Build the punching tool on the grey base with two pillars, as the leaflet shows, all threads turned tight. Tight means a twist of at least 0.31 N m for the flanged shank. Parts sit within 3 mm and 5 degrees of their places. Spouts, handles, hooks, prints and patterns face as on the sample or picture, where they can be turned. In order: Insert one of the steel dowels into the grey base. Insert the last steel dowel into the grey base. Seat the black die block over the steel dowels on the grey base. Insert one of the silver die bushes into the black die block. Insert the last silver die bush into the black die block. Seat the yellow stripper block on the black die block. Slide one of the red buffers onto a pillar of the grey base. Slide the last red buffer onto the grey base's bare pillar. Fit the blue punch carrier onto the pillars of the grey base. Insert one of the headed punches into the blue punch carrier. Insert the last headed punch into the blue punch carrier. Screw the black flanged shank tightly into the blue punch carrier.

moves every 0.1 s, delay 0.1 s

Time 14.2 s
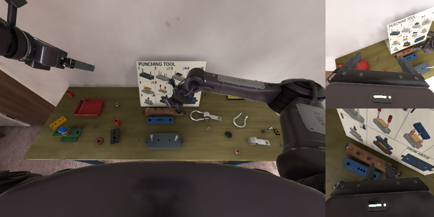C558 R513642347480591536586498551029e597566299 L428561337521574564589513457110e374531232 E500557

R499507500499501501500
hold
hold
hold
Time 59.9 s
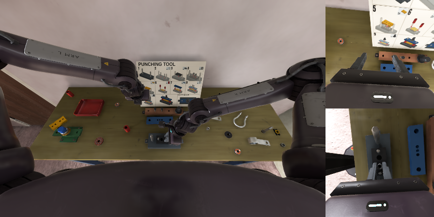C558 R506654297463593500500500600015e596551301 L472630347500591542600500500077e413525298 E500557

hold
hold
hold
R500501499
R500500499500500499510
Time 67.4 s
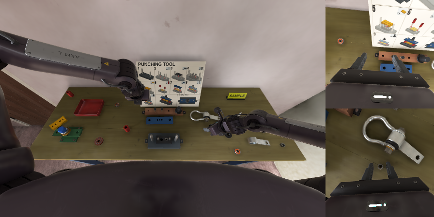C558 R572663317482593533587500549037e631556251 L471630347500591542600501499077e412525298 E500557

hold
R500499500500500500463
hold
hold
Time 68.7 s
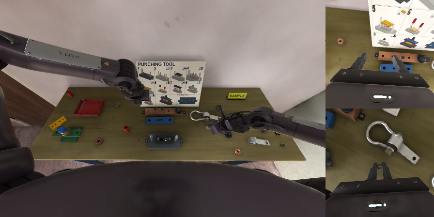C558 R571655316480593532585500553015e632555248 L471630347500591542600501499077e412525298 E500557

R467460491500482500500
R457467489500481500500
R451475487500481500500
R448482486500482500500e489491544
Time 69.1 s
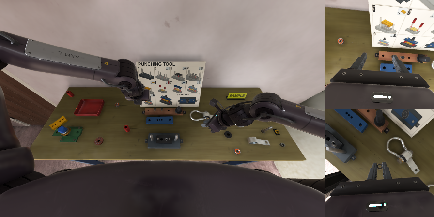C558 R555639313472593526567500574015e632553250 L471630347500591542600501500077e412525298 E500557

R446487485500482500500e484490550
R447490484500481500500
R446494483499481500500
R445498484500482500500
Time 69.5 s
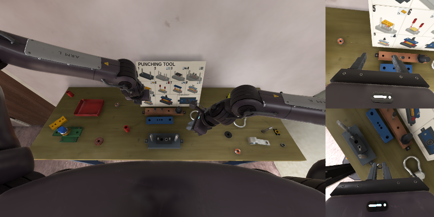C558 R532634306467593516544500590015e625550269 L471630347500591542600501500077e413525298 E500557

R446502485500482500500
R447506485500482500500e456502547
R453510486500483501500e458504539
R461514487500485501500
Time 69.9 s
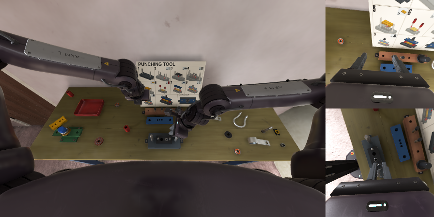C558 R509636300464593506518500598015e608550292 L472630347500591542600501500077e413525298 E500557

R473517491500488500500
R484519494501491500500
R494522497
R499524498500499501500
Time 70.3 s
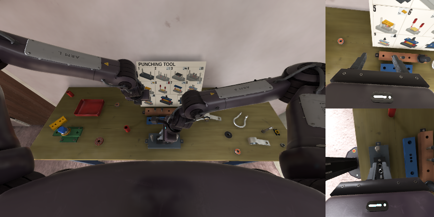C558 R499644297463593501501500600015e595554302 L472630347500591542600500500077e413525298 E500557

R501520499
R501513499
R500506499
hold
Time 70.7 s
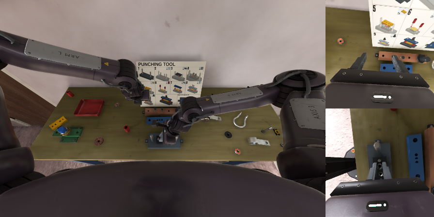C558 R499652296463593500501500600015e594560302 L472630347500591542600500499077e413525298 E500557

hold
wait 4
R501499499
hold
hold
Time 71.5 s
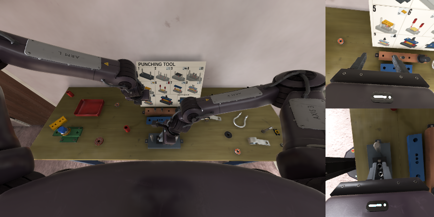C558 R499652297463593500501500600015e594560302 L472630347500591542600500500077e413525298 E500557

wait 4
R501502499
R501505499500499499500
R501506499
R500504499500500500500
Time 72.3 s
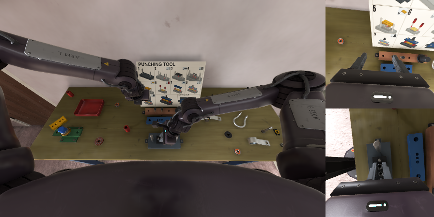C558 R499653297463593500501500600015e594560302 L472630347500591542600500499077e413525298 E500557

R500504499
R501505499
hold
hold
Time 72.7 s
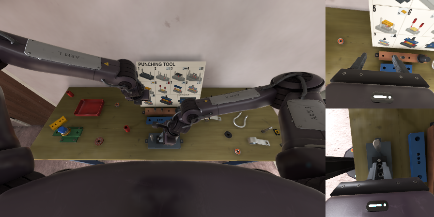C558 R499654297463593500500500600015e594561302 L472630347500591542600500500077e413525298 E500557

R501502499
R500500499500500499510
R500500499500500499508
hold
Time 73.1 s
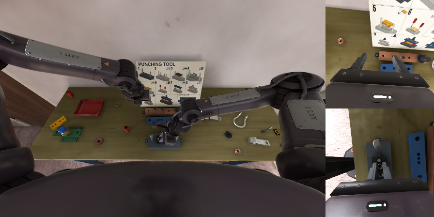C558 R499654297463593500500500600015e594561302 L472630347500591542600500500077e413525298 E500557

hold
hold
hold
R500498499500500499500
R501494499500500493500
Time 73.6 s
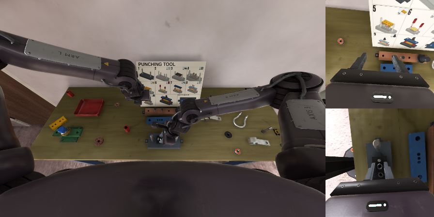C558 R499655297463593500500500600023e593561302 L472630347500591542600500499077e413525298 E500557

R501491499500500487500
R500494500500500484500
R501498500500500483500
R502500499500500483500
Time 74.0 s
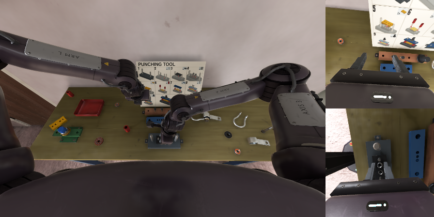C558 R500652297479598500500500600023e582557307 L472630347500591542600501500077e413525298 E500557

R502499499500500484500e457491509
R501499499500500490500
R501499499
hold
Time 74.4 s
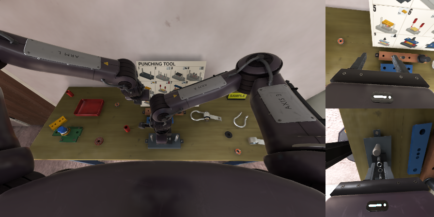C558 R500652297500600500500500600023e566554311 L472629347500591542600500500077e413525298 E500557

R502500499501500500485
hold
R500500499500500500500
hold
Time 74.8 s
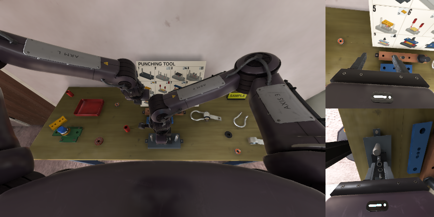C558 R500652297501600500501500600023e565554311 L472629347500591542600500500077e413525298 E500557

hold
hold
hold
R501503499
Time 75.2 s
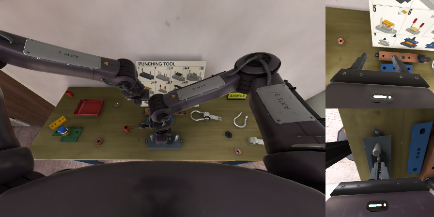C558 R500652297501600500501500600007e565554311 L472629347500591542600500500077e413525298 E500557

R502508499
R502510499
R502512499
R502513499
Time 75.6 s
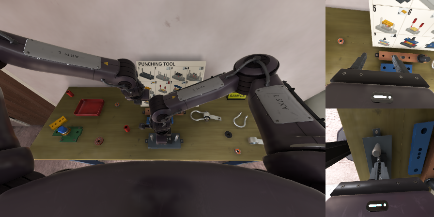C558 R500654297500600500501500600007e565555311 L472629347500591542600500499077e413525298 E500557

R502512499
R502512499
R502511499
R503510499
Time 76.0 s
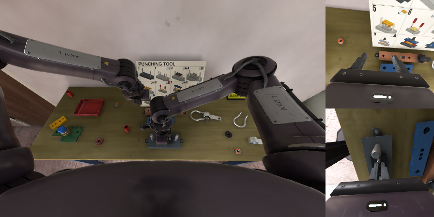C558 R500656297500600500501500600007e565556311 L472629347500591542600500500077e413525298 E500557

hold
hold
R503502499
R503493498
R502484497
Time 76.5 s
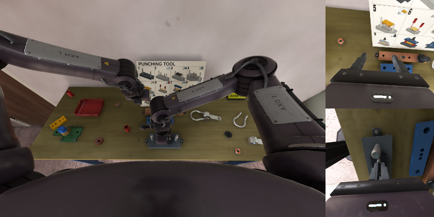C558 R501656297500600500501500600007e566556311 L472629347500591542600500500077e413525298 E500557

R500478494
R500480484e495478500
R501484474e491479500 L500499498
R501488472e491489500
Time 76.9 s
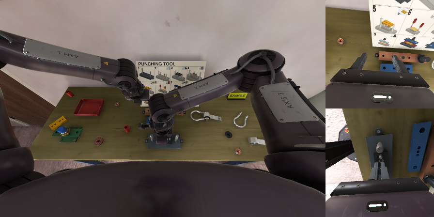C558 R501648294500600500501500600007e565550311 L472629347500591542600500500077e413525298 E500557

R500490474
R501493480e493494500
R502496487e496492500
R501498494
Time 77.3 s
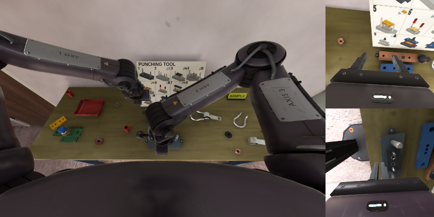C558 R501644283500600500501500600007e561546311 L472630347500591542600500500077e413525298 E500557

hold
R500500498
hold
B500501500
B500508500
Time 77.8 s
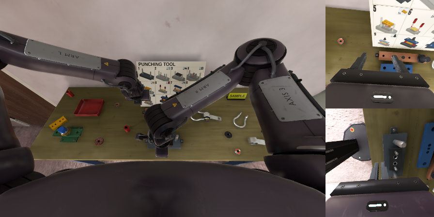C558 R501644282501600500501500600007e560545311 L472630347500591542600500500077e413525298 E500557

B500520500
B500533500
B500544500
B500550500
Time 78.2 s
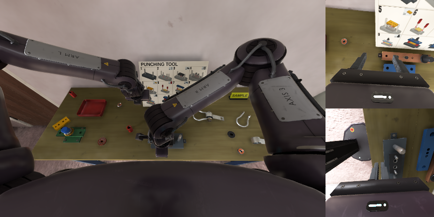C558 R500644282500600500501500600007e558545311 L471630347499591542600501499077e410525298 E500557

B500551500
B500546500
B500538500
B500526500
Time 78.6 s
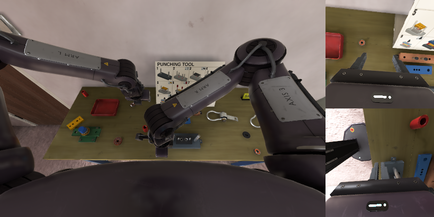C558 R502644282501600500501500600007e562545311 L472630347500591542600500499077e415525298 E500557

B500512499
hold
hold
hold
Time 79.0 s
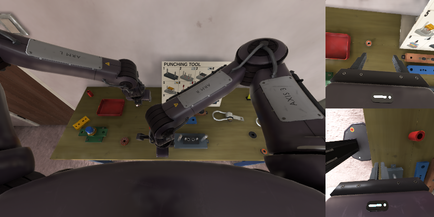C558 R502644282501600500501500600007e563545311 L473630347500591542600500499077e415525298 E500557

hold
hold
hold
hold
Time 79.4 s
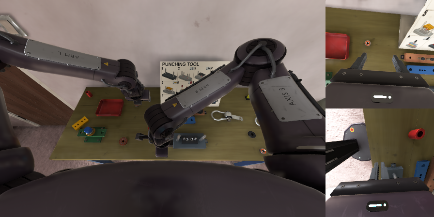C558 R501644282501600500501500600007e560545311 L471630347500591542600500500077e413525298 E500557

hold
R507493506500501502500 L490500496500502500486e483511495
R512486514500502504500 L476502494500504500500e463521486
R519484525500502506500 L462504491499507500500e453524475
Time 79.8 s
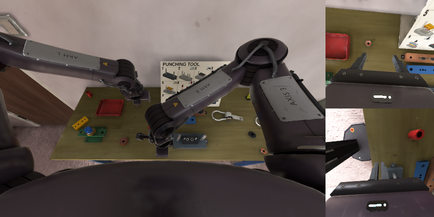C558 R502643283500600500501500600007e562545311 L469630346500591542600500498077e410527297 E500557

R525485533500503507500 L454505490499509500500e447526463
R529486537501504507500 L451506489499509500500e448529455
R530487537501503507500 L451507488499508500500e457527453
R530489538501503508500 L450507489499509500500e466521452
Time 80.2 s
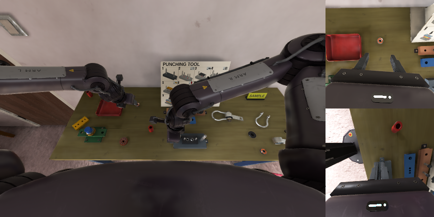C558 R512636297490599501506500600007e587540305 L451632342505591540599500486063e388538281 E500557

R530490539501504508500 L450506489499509501500e472522451
R531491538501504508500 L450507489499509501500e479519453
R530492539501503508500 L450508489499509501500
R530492539501503507500 L451508489499509500500
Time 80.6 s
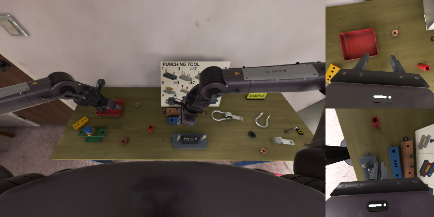C558 R525632314478597503511500599007e608540292 L428636338510592538596500473063e374547259 E500557

R531493539501503507500 L450508489499509500500
R530494539501503508500 L450509489499509501500
R529496538501504507500 L451510489499509501500
R527498535502504506500 L451511489499509501500
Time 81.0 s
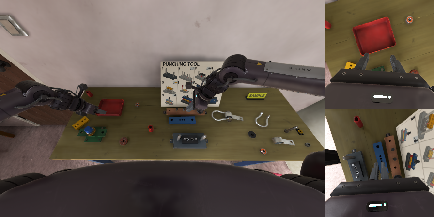C558 R538629332467594505515500599007e617542283 L406640334515593535592500461063e371553243 E500557

R522500528502502506500 L452513489499509501500
R516503518501502504500 L452514489499509501500
R509504510e498499503 L454515490499509501500
R504502504501501501500 L460517491499508501500
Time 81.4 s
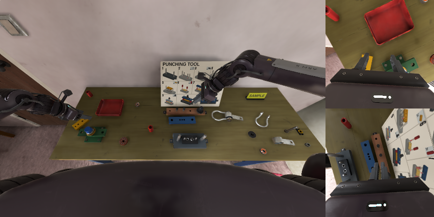C558 R547629344459591508520500598007e619545280 L385646329519593531586500448063e371554237 E500557

R501500501 L468519492499506501500
R501501499500500500500 L481516495500504501500
R501500499 L491511497500503501500
L498506498
